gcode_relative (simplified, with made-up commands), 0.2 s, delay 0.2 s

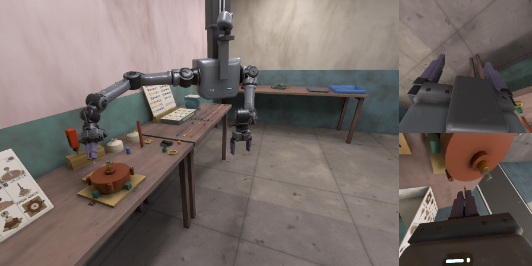R 445 -801 969, 67 -1 -74, 26 94 23, 8. L 461 -44 867, 0 0 -100, 7 -100 0, 94. Base. Camera 1300 -553 1374, -88 28 -38, 31 95 -3

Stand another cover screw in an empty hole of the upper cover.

T1 G91 G1 X2.2 Y-5.3 Z-20.0 A-4.5 B-1.8 C1.4 S0.0
